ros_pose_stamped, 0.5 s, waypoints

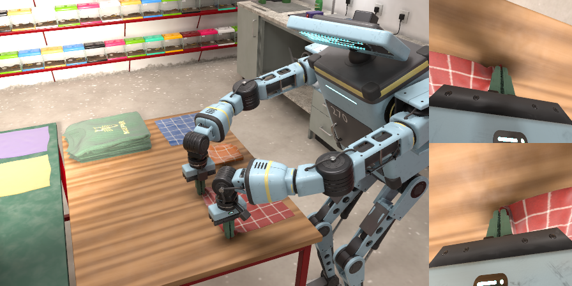R 633 -116 793, -4 0 -100, -100 -6 4, 3. L 621 131 793, -5 0 -100, 100 6 -5, 3. Base. Camera 991 1022 1693, -30 -81 -50, -94 35 -2
right_pose: {position: {x: 0.6325, y: -0.1159, z: 0.7934}, orientation: {x: 0.726, y: -0.687, z: -0.016, w: 0.015}}
right_gripper: {position: 0.0031}
left_pose: {position: {x: 0.6212, y: 0.1309, z: 0.7934}, orientation: {x: -0.686, y: -0.727, z: 0.018, w: 0.019}}
left_gripper: {position: 0.0030}
base: {forward: 0.0000, left: 0.0000, turn_left: 0.000}

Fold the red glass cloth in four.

right_pose: {position: {x: 0.6278, y: -0.1175, z: 0.7903}, orientation: {x: 0.726, y: -0.687, z: -0.018, w: 0.018}}
right_gripper: {position: 0.0055}
left_pose: {position: {x: 0.6168, y: 0.1319, z: 0.7904}, orientation: {x: -0.686, y: -0.727, z: 0.018, w: 0.019}}
left_gripper: {position: 0.0000}
